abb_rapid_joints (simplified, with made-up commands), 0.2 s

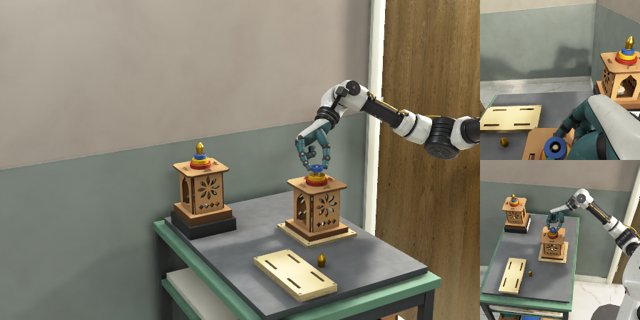R joints 34 56 87 92 -81 14, 524 -403 212, -6 65 -76, 100 9 0, 16, tips 15 24 124, 15 67 126, 7 44 66, -10 42 58, -21 41 53. Torso joints 323. Base. Camera 900 1167 748, -10 -95 -31, -99 12 -2
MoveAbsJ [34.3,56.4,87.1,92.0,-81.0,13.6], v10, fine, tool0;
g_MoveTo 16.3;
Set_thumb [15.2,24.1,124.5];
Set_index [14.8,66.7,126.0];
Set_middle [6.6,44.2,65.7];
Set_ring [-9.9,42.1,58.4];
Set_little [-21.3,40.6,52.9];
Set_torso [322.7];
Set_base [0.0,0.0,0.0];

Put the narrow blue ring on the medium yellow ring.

MoveAbsJ [33.2,56.0,86.9,91.8,-80.1,12.8], v50, fine, tool0;
g_MoveTo 1.0;
Set_thumb [15.4,30.5,123.3];
Set_index [15.2,59.7,123.9];
Set_middle [6.5,44.3,66.0];
Set_ring [-9.9,42.2,58.4];
Set_little [-20.9,40.6,52.9];
